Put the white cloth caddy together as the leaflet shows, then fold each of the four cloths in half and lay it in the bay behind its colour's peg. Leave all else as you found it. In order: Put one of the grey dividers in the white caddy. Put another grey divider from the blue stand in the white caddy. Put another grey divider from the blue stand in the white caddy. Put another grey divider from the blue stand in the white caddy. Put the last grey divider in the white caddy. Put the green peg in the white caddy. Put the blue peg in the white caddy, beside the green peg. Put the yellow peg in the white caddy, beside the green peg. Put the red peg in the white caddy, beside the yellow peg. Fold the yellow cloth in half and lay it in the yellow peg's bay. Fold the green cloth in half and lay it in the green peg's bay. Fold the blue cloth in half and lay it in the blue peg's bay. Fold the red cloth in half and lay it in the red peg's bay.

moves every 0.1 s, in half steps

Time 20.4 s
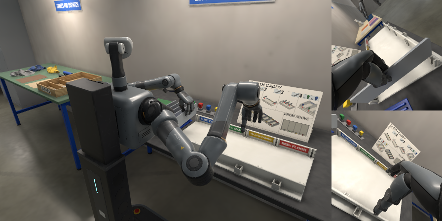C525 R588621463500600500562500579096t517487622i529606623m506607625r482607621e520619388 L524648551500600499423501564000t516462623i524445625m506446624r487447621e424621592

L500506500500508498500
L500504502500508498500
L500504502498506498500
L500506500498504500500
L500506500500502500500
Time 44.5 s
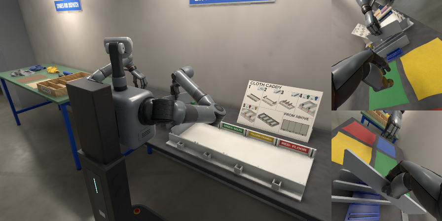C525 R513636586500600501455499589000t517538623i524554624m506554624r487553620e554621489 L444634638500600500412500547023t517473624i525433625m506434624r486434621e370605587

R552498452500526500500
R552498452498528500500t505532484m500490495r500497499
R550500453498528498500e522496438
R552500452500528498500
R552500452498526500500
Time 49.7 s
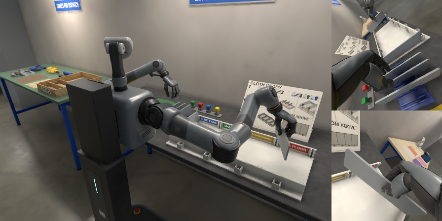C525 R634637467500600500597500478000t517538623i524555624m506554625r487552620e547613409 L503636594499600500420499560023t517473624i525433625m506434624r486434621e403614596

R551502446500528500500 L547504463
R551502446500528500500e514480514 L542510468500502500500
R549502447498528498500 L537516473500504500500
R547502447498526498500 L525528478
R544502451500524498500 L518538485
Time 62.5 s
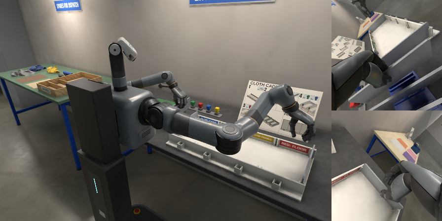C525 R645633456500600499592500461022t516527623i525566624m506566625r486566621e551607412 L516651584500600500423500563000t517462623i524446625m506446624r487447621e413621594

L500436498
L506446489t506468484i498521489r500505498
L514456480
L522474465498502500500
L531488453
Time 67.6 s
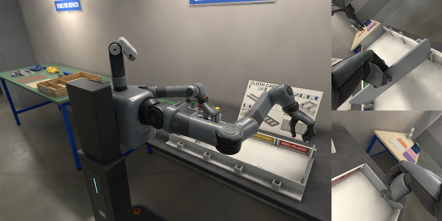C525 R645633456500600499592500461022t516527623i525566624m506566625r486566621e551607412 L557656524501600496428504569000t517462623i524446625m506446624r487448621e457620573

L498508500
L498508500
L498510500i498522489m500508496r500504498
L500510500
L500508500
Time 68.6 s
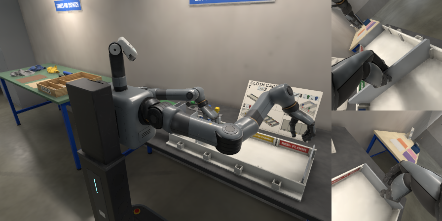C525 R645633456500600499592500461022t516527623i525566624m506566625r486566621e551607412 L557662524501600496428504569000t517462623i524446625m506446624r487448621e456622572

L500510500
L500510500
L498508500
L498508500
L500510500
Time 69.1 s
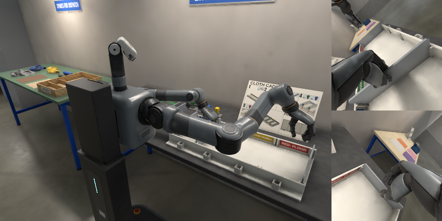C525 R645633456500600499592500461022t516527623i525566624m506566625r486566621e551607412 L557663524502600496428504569000t517462623i524446625m506446624r487448621e456623572

L500500500500500500500
hold
hold
hold
hold
hold
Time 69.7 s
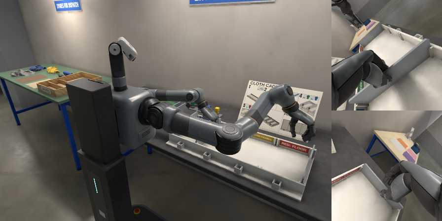C525 R645633456500600499592500461022t516527623i525566624m506566625r486566621e551607412 L557663524502600496428504569000t517462623i524446625m506446624r487448621e456623572

R490498510500494500500 Lt503477491i499516493m500505497r500502499
R480498521500488500500 Lt501493498i500505498m500502499r500501500
R470498529500482500500 Lt500501500i500499500m500499500r500499500
R463498536500478500500 L500498500t500501500i500499500m500499500r500499500
R456498543500474500500 L498486500t500501500i500498500m500498500r500498500
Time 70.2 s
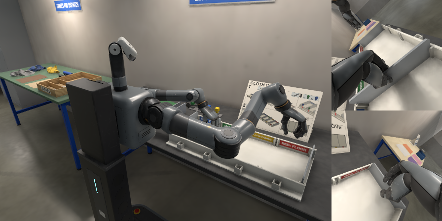C525 R638633464500600499597499475022t516527623i525566624m506566625r486566621e549609410 L557663524502600496428504569004t517465624i524444625m506445624r487446621e456623572

R448496552500468500500 L498470500t500502500i500498500m500497500r500497500
R443496555502466500500 L500454500t500505499i501493499m500494500r499492500
R441496556502466502500e490510490 L500444500t500508499i501491499m500491500r499492500
R443496557500466502500e493504493 L497436504t500506500r499491500
R443498557500464500500e495506495 L495430507
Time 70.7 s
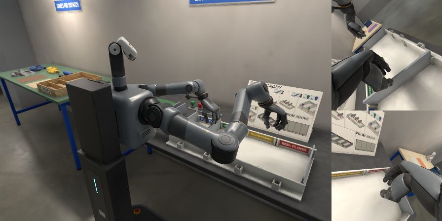C525 R622632479500600499600500508022t516527623i525566624m506566625r486566621e546613407 L556648525502600496428504569021t517472623i525434624m506435624r486436621e457618573

R443496559502464500500 L487436516500498500500m500498500
R443496557502466502500 L479444529500494500500
R443496557500466502500 L465460547500490502500
R443496559500464500500 L455478561502488502500
R440496560502464500500 L449488570502486502500
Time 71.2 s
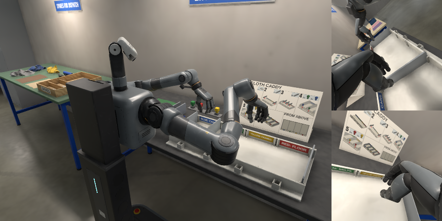C525 R607631495501600499591500541022t516527623i525566624m506566625r486566621e546615408 L548637536502600497422503563022t517473624i525434624m506434624r486434621e450614581

R441498558502466502500 L447490572500486502500
R443498557502466502500e509488508 L445490571500486500500
R443498557502464500500e509486508 L445492571502486502500
R441498558500464500500e514488515 L447492572502486502500
R438500562500466500500 L447492572502486502500e437496525
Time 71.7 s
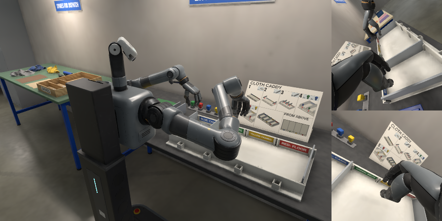C525 R590631512500600499573500569022t516527623i525566624m506566625r486566621e549612411 L533635556502600498414503551022t517473624i525434624m506434624r486434621e432616590

R434502563502466502500 L446492574502486502500e435492523
R431504565502464502500 L447492572502486502500
R431504565502464500500 L447492572502486502500
R431504565502466500500 L447490572502484502500
R431506565502466500500 L447492572500484502500
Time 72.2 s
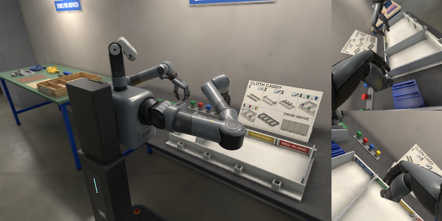C525 R572632530500600500546500589022t516527623i525566624m506566625r486566621e555607419 L517632576501600499408501538022t517473624i525434624m506434624r486434621e414614595

R431504565502464500500 L447492572500486502500
R431504567500464500500 L445494571502484502500
R431504567502464500500 L445496571502482502500
R433504565502464502500 L445498571500482500500
R433506565502466502500 L445498571500480500500
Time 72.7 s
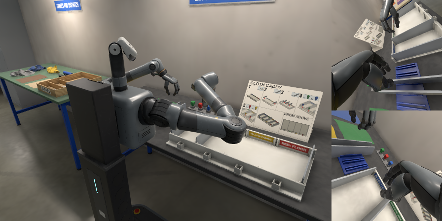C525 R553634548500600500514500599022t516527623i525566624m506566625r486566621e561612436 L502631596501600499403501523022t517473624i525434624m506434624r486434621e397613595

R431504567502466500500 L445500571500478500500e445486492
R431504567502464500500 L444500573500478500500e443484490
R431504565500464500500 L443500571500478502500
R429506565500466500500 L443500571500478502500
R431504565502466500500 L445500571502480500500
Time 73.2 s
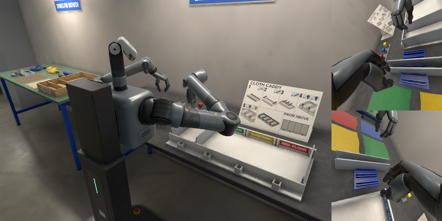C525 R534636567500600499480501598022t516527623i525566624m506566625r486566621e563618460 L486631616500600499400500502022t517473624i525434624m506434624r486434621e383609592

R432504563502466500500 L445500571502480500500
R432504563502464500500 L443500571500478500500
R431506565502464500500 L443500571500478500500
R431506565502466500500 L448500566500480500500
R431504565502466500500 L450500562500482500500
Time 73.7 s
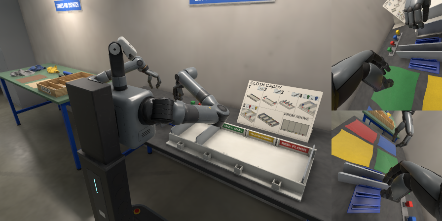C525 R515637585500600500449500586022t516527623i525566624m506566625r486566621e557619483 L471631635501600499402501482022t517473624i525434624m506434624r486434621e374607589

R434506563500466500500 L456500553500484502500
R438510560500468500500 L464498544500486502500e489484496
R449524548502470500500 L471500537502488500500e491490496
R461540536502476500500 L479498529502492500500e494496497
R478550520502484500500 L490500512500496500500
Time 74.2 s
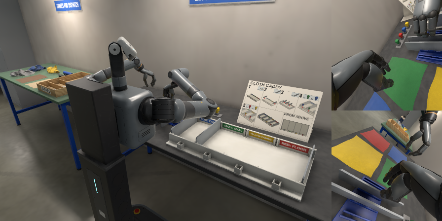C525 R501644599500600499427501568022t516527623i525566624m506566625r486566621e547618502 L463631646500600500404500472022t517473624i525434624m506434624r486434621e371604588

R491556506502488500500 L497500504
R498550502502492500500
R500538500502494500500
R500522500
R500506500
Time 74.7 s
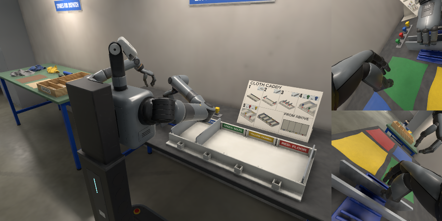C525 R500655599500600500423500564022t516527623i525566624m506566625r486566621e544623502 L463631646500600500404500471022t517473624i525434624m506434624r486434621e371604588

hold
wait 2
R500504500
R500508500
R500510500498500502500
R498510500
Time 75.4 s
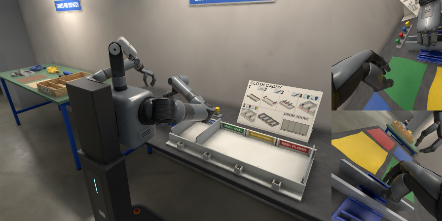C525 R500656599500600500423500564022t516527623i525566624m506566625r486566621e544624502 L463631646500600500404500471022t517473624i525434624m506434624r486434621e371604588

R498510500
R498510498
R500510498
R500512500
R500512500
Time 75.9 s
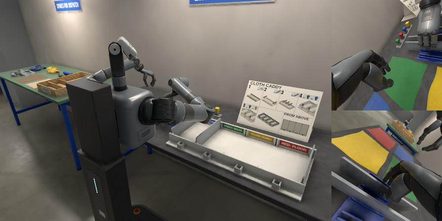C525 R500659599500600499423500564022t516527623i525566624m506566625r486566621e544625501 L463631646500600500404500471022t517473624i525434624m506434624r486434621e371604588

R500510500
R500510500
R498512500
R498512500
R500510500
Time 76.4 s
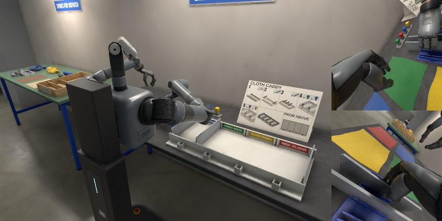C525 R500662599500600499423500564022t516527623i525566624m506566625r486566621e543626501 L463631646500600500404500471022t517473624i525434624m506434624r486434621e371604588

R500510498
R500510498
R500510500
R500508500
hold
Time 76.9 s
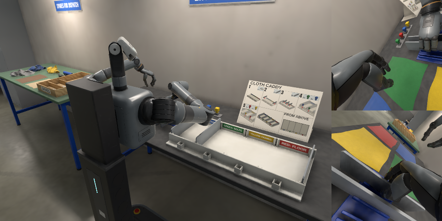C525 R500665599500600499423500564022t516527623i525566624m506566625r486566621e543627501 L463631646500600500404500471022t517473624i525434624m506434624r486434621e371604588

hold
R500500500
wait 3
Rt500504500i500496500m500495500r500495500
R502498498502500500500
Rt500504500i500496500m500494500r500495500
Rt500504500i500495500m500494500r500495500
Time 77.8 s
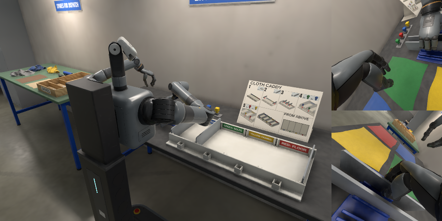C525 R500665599500600500423500564014t517531623i525562625m506561625r486561621e543628500 L463631646500600500404500471022t517473624i525434624m506434624r486434621e371604588

Rt500504500m500494500r500495500
Rt500504500i500495500m500494500r500495500
Rt500504500i500495500m500494500r500495500
R500500498t500504500i500495500m500498499r500495500
Rt500499500i500495500m500500499
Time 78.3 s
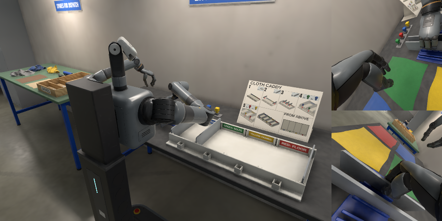C525 R500665599500600500423500564004t516535624i524555625m506554625r487554621e543628500 L463631646500600500404500471022t517473624i525434624m506434624r486434621e371604588

Rt502513496i500494498m500495498r500498499
Rt503526489i499488494m500491496r500496498
Rt505535483i499484491m500489495r500495498
hold
Ri499483492m500488495
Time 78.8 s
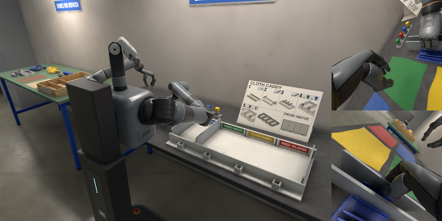C525 R500665599500600500423500564000t516537623i524553624m506553625r487553621e543628500 L463631646500600500404500471022t517473624i525434624m506434624r486434621e371604588

Rm500488494
hold
R500500500
hold
hold
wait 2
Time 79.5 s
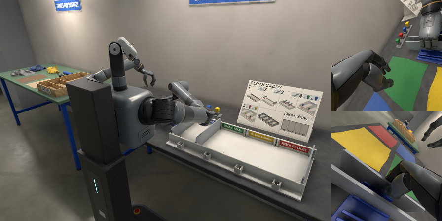C525 R500665599500600500423500564000t516537623i524554624m506553625r487553621e543628500 L463631646500600500404500471022t517473624i525434624m506434624r486434621e371604588

R502490498
R502476498
R500462500
R500456498 L500498498
R500448498r500494497
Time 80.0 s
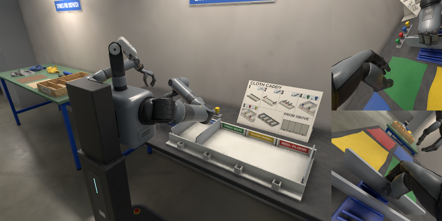C525 R500657598499600500423499564000t517537623i524554624m506553625r487552621e544625501 L463631646500600500404500471022t517473624i525434624m506434624r486434621e371604588

R500440500
R500432500500500498500
R503430496
R512438488
R520452477
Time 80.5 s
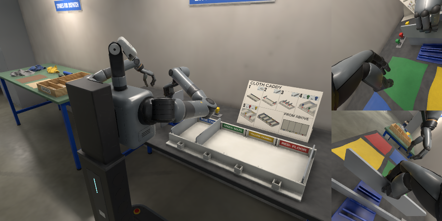C525 R502640597500600501423500564000t517537623i524554624m506553625r487551620e546618502 L463631646500600500404500471022t517473624i525434624m506434624r486434621e371604588

R533472461
R546488449500498502500
R551498444r500497499
R553500442e532504445
R551500442498498500500e531500443
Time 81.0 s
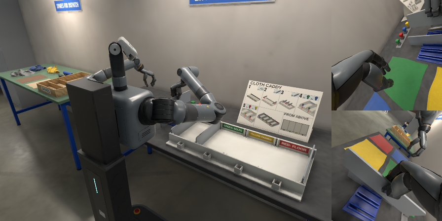C525 R514637583500600501422499563000t517537623i524554624m506553625r487552621e554619490 L463631646500600500404500471022t517473624i525434624m506434624r486434621e371604588

R551500442
R551500444
R551500444500498500500
R553500442
R551500442498498502500
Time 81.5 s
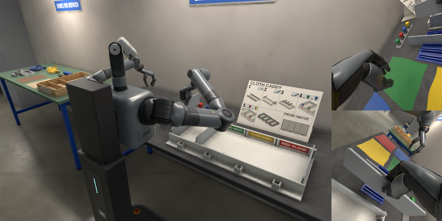C525 R529637567500600501421499562000t517537623i524554624m506553625r487552621e560620473 L463631646500600500404500471022t517473624i525434624m506434624r486434621e371604588

R551500442498498502500
R551500442
R553500442
R553500444500498500500
R553500444
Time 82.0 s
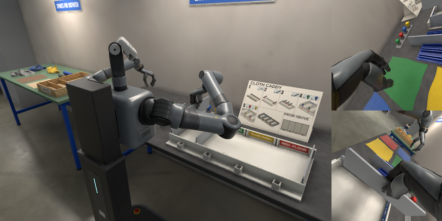C525 R543637551499600501421498561000t517537623i524554624m506553625r487552621e562619456 L463631646500600500404500471022t517473624i525434624m506434624r486434621e371604588

R551500442
R551500442498498502500t505531485m500488493r500496498e500482445
R551500444
R551498444
R551498444500498500500
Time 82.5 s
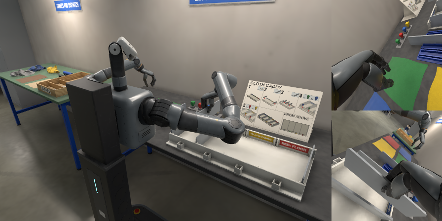C525 R557637535498600501420498560000t517537623i524554624m506553624r487551620e562616441 L463631646500600500404500471022t517473624i525434624m506434624r486434621e371604588

R551500442
R551500442498498500500
R551500442
R551500442
R551500442
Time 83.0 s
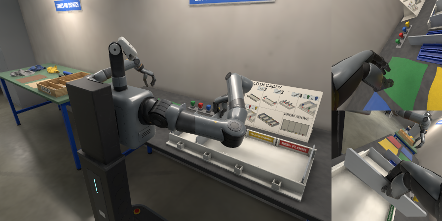C525 R571637519498600501419498559000t517537623i524554624m506553624r487551620e559612430 L463631646500600500404500471022t517473624i525434624m506434624r486434621e371604588

R553500444500498502500
R553500444e494482479
R551500444498498500500
R549500444
R546502445
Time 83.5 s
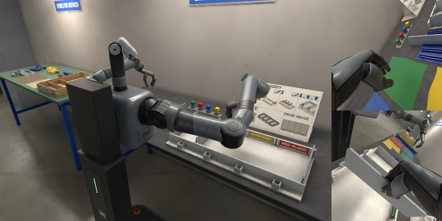C525 R585637503498600502418497557000t517537623i524554624m506553624r487551620e557609423 L463631646500600500404500471022t517473624i525434624m506434624r486434621e371605588

R538510456
R528520470498498500500
R515530482
R505534493500500500500
R500532498
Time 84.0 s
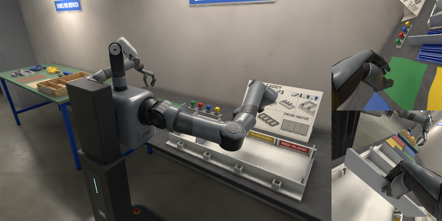C525 R590645497497600501418497557000t517537623i524554624m506553624r487551620e556610421 L463631646500600500404500471022t517473624i525434624m506434624r486434621e371605588

R500526500
R500514500
hold
hold
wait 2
Rt503531485m500488493r500498499
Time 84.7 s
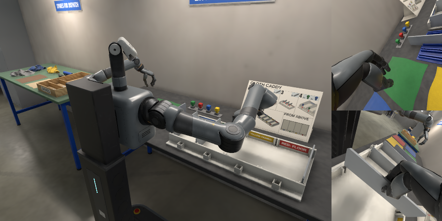C525 R591647497498600501418497557000t517537623i524554624m506553624r487551620e555612421 L463631646500600500404500471022t517473624i525434624m506434624r486434621e371604588

R498500500500498500500
R498502502502496502500
R496504501
R496504499502498502500
R498502500
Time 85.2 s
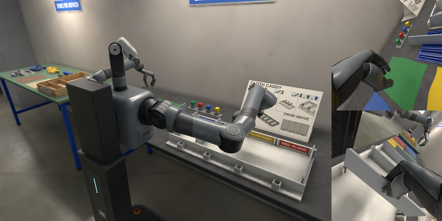C525 R590648497496600502417496555000t517537623i524554624m506553624r487552620e555613422 L463631646500600500404500471022t517473624i525434624m506434624r486434621e371604588

R498502502502496500500
R498504502
R498506500
R500506498
R500508498
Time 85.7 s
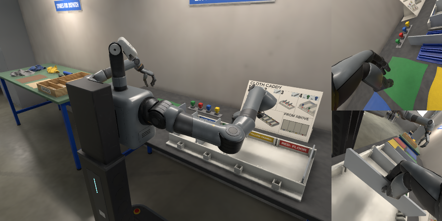C525 R590650497496600503416495553000t517537623i524554624m506553624r487552620e555614422 L463631646500600500404500471022t517473624i525434624m506434624r486434621e371604588

R500510500
R500510500
R500508500
R498508500
R498510500
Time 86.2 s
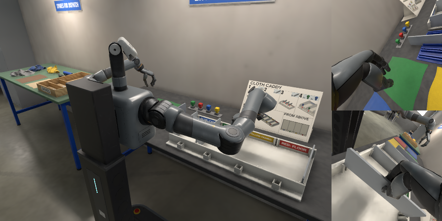C525 R590653497496600503416495554000t517537623i524554625m506553624r487551620e555615422 L463631646500600500404500471022t517473624i525434624m506434624r486434621e371604588

R498510500
R500510500
R500510500
R500508500
R500508500
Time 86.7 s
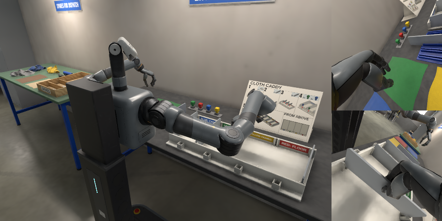C525 R590656497496600503416495554000t517537623i524554625m506553624r487551620e555616422 L463631646500600500404500471022t517473624i525434624m506434624r486434621e371604588

R500508500
R498508500
R498510500
R500510500
R500508500
